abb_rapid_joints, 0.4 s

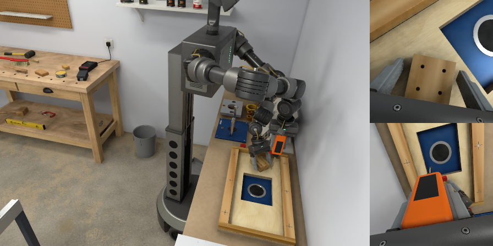R joints 109 41 -117 111 -70 9 58, 495 -295 308, 0 4 -100, -99 -17 0, 42. L joints 64 -13 -117 75 -39 -41 -51, 445 -154 49, 39 -30 -87, -62 -79 0, 86. Torso joints 932. Base. Camera 482 -1335 1064, -32 76 -56, 91 41 2
T_ROB_R: MoveAbsJ [108.6,41.2,-116.8,110.7,-69.9,8.9,58.2], vmax, fine, tool0;
T_ROB_R: g_MoveTo 41.8;
T_ROB_L: MoveAbsJ [64.0,-13.1,-117.5,74.9,-39.3,-40.9,-50.7], vmax, fine, tool0;
T_ROB_L: g_MoveTo 85.5;
Set_torso [932.0];
Set_base [0.0,0.0,0.0];

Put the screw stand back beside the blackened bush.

T_ROB_R: MoveAbsJ [108.7,41.2,-116.8,110.8,-70.0,8.9,58.3], vmax, fine, tool0;
T_ROB_R: g_MoveTo 31.7;
T_ROB_L: MoveAbsJ [64.1,-13.0,-117.4,75.0,-39.5,-40.8,-50.6], vmax, fine, tool0;
T_ROB_L: g_MoveTo 49.7;
Set_base [-0.1,0.0,0.0];
